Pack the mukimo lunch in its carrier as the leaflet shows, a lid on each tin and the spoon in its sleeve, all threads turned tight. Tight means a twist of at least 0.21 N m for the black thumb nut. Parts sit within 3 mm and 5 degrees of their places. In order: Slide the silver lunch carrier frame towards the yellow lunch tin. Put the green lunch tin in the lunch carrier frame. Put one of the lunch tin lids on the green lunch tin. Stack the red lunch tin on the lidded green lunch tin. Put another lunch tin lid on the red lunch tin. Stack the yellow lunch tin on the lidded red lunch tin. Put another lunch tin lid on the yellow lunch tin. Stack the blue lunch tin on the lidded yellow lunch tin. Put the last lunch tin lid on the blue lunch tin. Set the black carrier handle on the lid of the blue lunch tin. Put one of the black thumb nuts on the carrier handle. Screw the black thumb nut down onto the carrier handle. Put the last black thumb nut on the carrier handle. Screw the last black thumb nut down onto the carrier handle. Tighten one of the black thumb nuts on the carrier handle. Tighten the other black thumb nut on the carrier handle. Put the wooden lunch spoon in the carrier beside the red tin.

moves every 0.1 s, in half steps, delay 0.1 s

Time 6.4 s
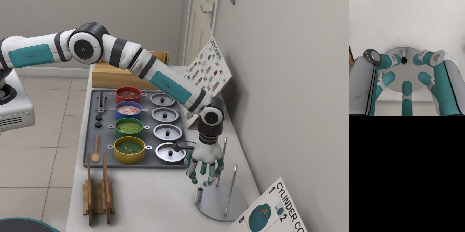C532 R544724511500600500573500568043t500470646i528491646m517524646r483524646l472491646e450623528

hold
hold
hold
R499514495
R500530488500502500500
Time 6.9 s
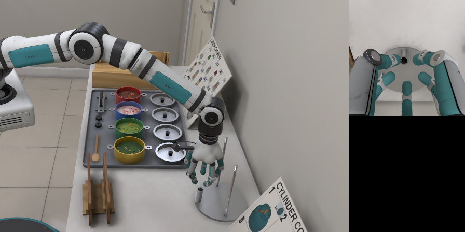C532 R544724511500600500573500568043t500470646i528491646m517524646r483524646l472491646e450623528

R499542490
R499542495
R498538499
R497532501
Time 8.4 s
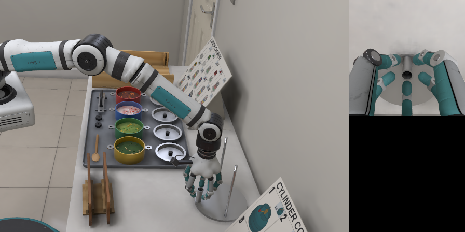C532 R544737510500600500574500568043t500470646i528491646m517524646r483524646l472491646e453631527

R500498500500502500500t500501500i499501500m499499500r501499500l501501500
Rt500505500i495502500m497496500r503496500l505502500
R497498498t500508500i492503500m495493500r505493500l508503500
R484496491501498498500t500510500i490503500m494491500r506491500l510503500
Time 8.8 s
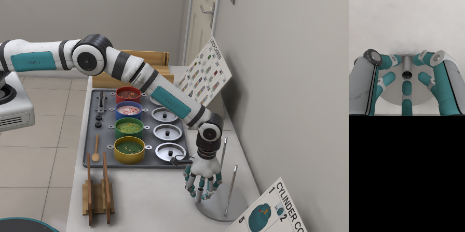C532 R544737510500600500574500567041t500472646i527491647m516523647r484523647l473491647e453632527

R471498483501494498500t500511500i489503500m493491500r507491500l511503500
R461496480500494500500t500507500i494502500m496494500r504494500l507502500
R455498481499496502500t500501498i496501497m496495496r505493495l504501497
R454500483499496502500t500503496i492502493m493491492r513486489l507503493
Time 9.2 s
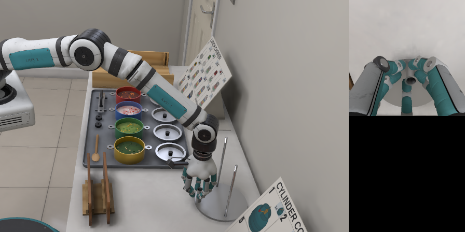C532 R540737507501600500572499569027t500484647i516495647m513516648r482521651l484495647e451626525

R454498487500496500500t500513493i482506489m488484488r518481486l518506489
R455498490i484505492m490486492r512485491
R456496493500500500500t500507498i492503497m495493497r506492497l508503497
R455498497500502500500t500496503i507498505m504505504r497505504l493498505
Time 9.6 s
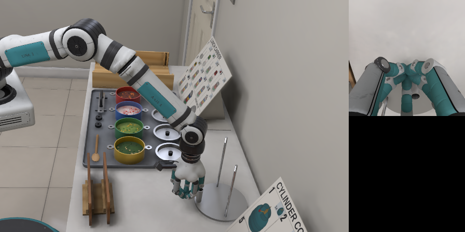C532 R530737503500600500571500571004t500489644i508497642m505508642r494508643l492497642e447618523

R455498502500504500500t500499502i504500504m501502503r499502503l496499504
R455498506500506500500t500499500i503500501m500501501r501500500l497500501
R456496512500506500500t500504498i495502497m496495497r505495497l504502497
R459496518499512502500t500501501i500500501m499499501r501499501l500500501
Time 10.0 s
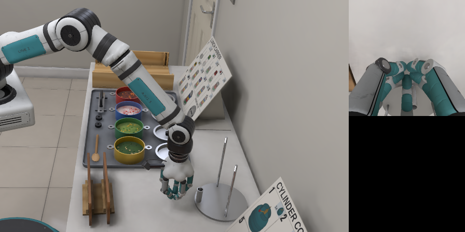C532 R521737503501600500573499569010t500486646i512496646m507510646r492511646l488496646e443611523

R461498524499518502500t500503499i496502498m497496498r503496498l504501499
R467498529500522500500t500502499i497501499m498498498r502498498l502501499
R471498534500524500500t500501500i500500501m499500500r501500500l500500501
R478498538500528500500t500502499i497501499m497497498r503497498l502501499
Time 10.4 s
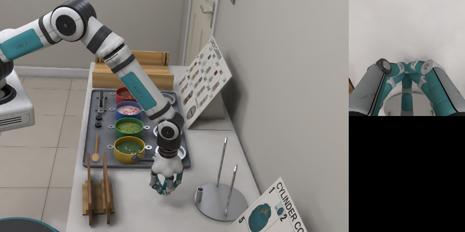C532 R513737508500600500580500559007t500488646i511496645m507509646r494509646l489496645e440605525

R484498539500530500500t500503499
R489498542502532501500t500501500i500500501m499500500r501500500l500500501
R496498544502532501500i501500501m500501501r500501501
R501498542500532500500
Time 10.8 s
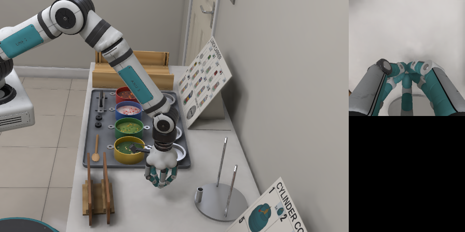C532 R510737517500600500592500540007t500488646i511496646m507509646r493509646l489496646e439603530

R505498542500532500500
R508496542500534500500
R512498539500534500500r501499499
R516498537501530498500
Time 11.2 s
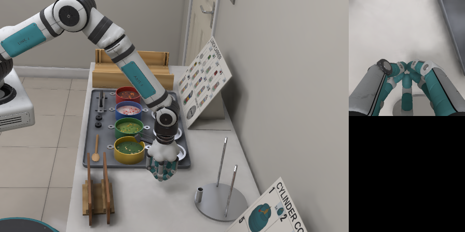C532 R511737526500600500599500517010t500487647i512496647m507511647r493511647l488496647e439603534

R516498532501528498500
R510498522500520500500
R506498513500512500500
hold
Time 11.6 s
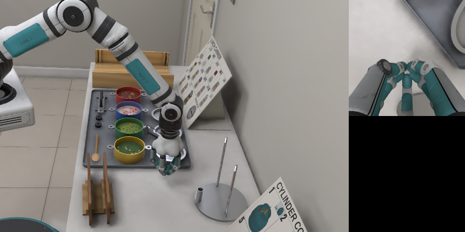C532 R515737533500600500600500496010t500487647i512496647m507511647r493510647l488496647e441604537

hold
hold
hold
R512486486500488500500t500499500i501500500m500500499r500501500l499500500
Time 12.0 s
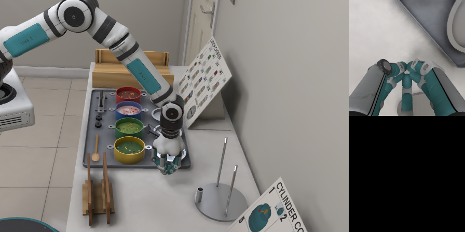C532 R515737533500600500600500494010t500487647i512496647m507511647r493510647l488496647e441604538

R529472470500476500500t500496500i504498500m502503500r498503500l496498500
R545462454500462500500t500493500i507497500m504506500r496506500l492497500
R556458447500454500500t500490500i510497500m506508500r494508500l490497500
R565460443500450500500t500489500i511497500m507510500r492509500l489497500
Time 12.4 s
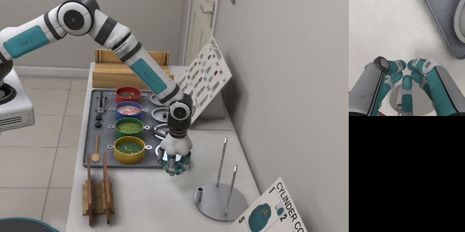C532 R523731526500600500599500515019t500482647i516494647m510514647r491514647l484494647e442606535

R569464445500448500500t500490500i511497500m507509500r493509500l489497500
R565474447500448500500
R558486455500450500500
R547502463499458497500
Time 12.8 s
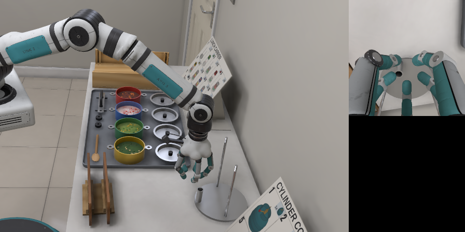C532 R537725514500600500586500551042t500471647i528491647m517523647r483523647l472491647e447615530

R534510473499468497500
R517508487
R505502496500496500500
hold
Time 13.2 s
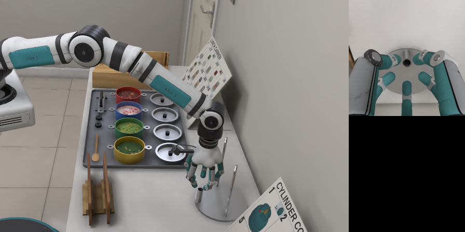C532 R544727510500600500575500567043t500470647i529491647m517524647r483524647l471491647e451625527

hold
R497514501498500499500
R498530499
R499538502
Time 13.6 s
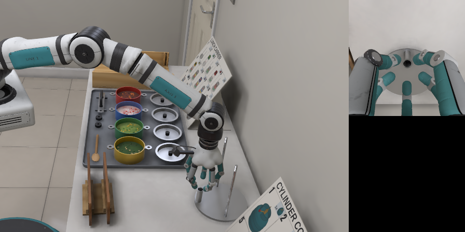C532 R544729509500600500574500567043t500470647i529491647m517524647r483524647l471491647e451626527

R500534500
R497532501
R497526501
R497514501
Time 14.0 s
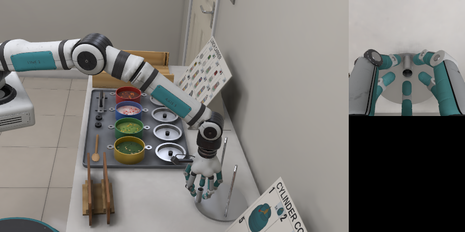C532 R544737509500600500574500567043t500470647i529491647m517524647r483524647l471491647e453631527

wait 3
R497498501
Rt500504500i496501500m498497500r502497500l504501500
Rt500506500i495502500m497496500r503496500l506502500
Rt500506500i494502500m497496500r503496500
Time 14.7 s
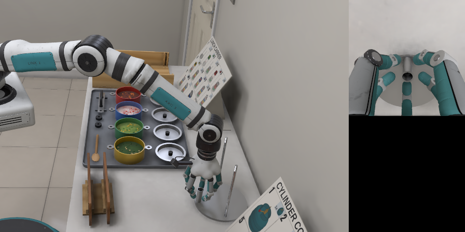C532 R544738509500600500574500567042t500471647i528491647m517524647r483524647l472491647e453632526

Rt500506500i494502500m497495500r503495500l506502500
Rt500506500i494502500m497495500r503495500l506502500
Rt500506500i494502500m497495500r503495500l506502500
Rt500506500i494502500m496495500r504495500l506502500
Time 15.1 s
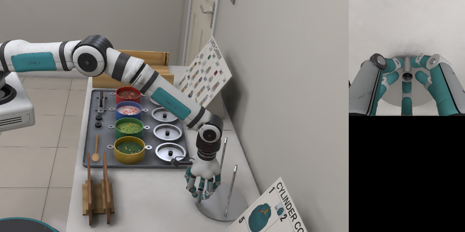C532 R544738509500600500574500567028t500479647i521493647m513518647r486518647l479493647e453632527

Rt500506499i494502499m496495499r504495499l506502499
Rt500506499i494502499m496495499r504495499l506502499
Rt500501499i498500499m496495499r504495499l506502499
Rt500505498i493502497m496495497r504495497l506502497
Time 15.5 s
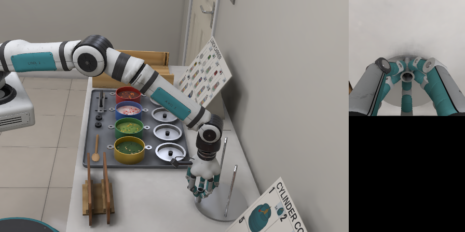C532 R544738509500600500574500567016t500485647i516495647m510514647r490513647l485495647e453632526

Rt500514491i480506487m488484487r511485488l518506488
Rt500523485i470510477m482476477r517477478l528509477
Rt500519488i475508482m485480483r515481484l523507483
Rt500517489i475507483l522507484
